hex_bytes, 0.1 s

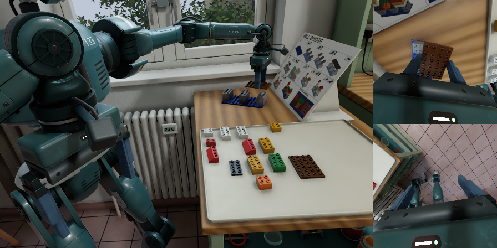R -148 239 253, 0 100 0, -53 0 -85, 110. L 284 353 976, 0 100 -1, -55 -1 -84, 63. Base. Camera 1315, -4 47 88, 100 9 0

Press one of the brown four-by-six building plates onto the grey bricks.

8008008008008008000007B57838487F97FD7C7856800800800
